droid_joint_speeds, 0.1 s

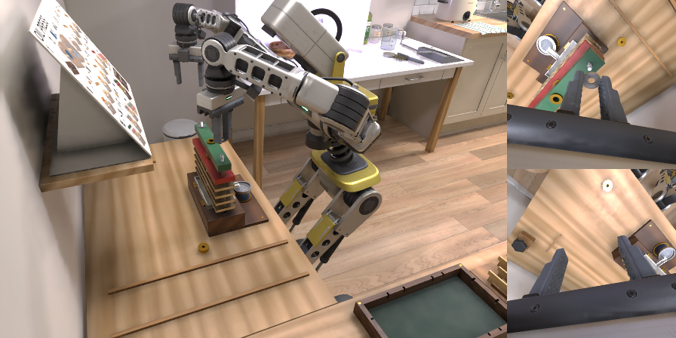R joints 134 42 -105 89 -58 106 -9, 421 -220 1098, 0 0 -100, -83 56 0, 67. L joints 133 35 -106 81 -57 105 -14, 441 189 1106, 0 0 -100, 87 50 0, 22. Torso joints 301. Base. Camera 673 941 1539, -32 -76 -56, -93 38 2

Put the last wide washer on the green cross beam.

[0.00, 0.01, 0.00, 0.00, 0.00, 0.00, 0.00, 0.40, 0.00, 0.00, 0.00, 0.03, 0.00, -0.02, 0.03, 0.89, 0.000, 0.000, 0.000, 0.00]
